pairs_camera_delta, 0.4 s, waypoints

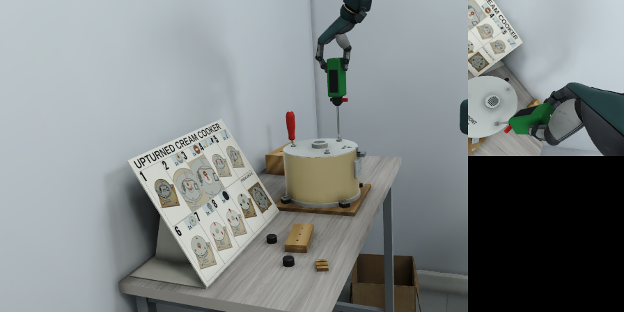R 288 -253 1382, 24 87 42, -87 1 49, 35, tips 23 21 124, 23 72 125, 7 69 125. Base. Camera 499, -10 -96 -25

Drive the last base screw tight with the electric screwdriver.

position x=+0 y=+12 z=+2 rotation rx=+0.1 ry=+0.1 rz=-0.1 grip=-15 thumb thumb_x=+0 thumb_y=+44 thumb_z=-19 index index_x=-2 index_y=-24 index_z=-8 middle middle_x=-2 middle_y=-20 middle_z=-9 | base forward=+0 left=+0 turn_left=-0.1
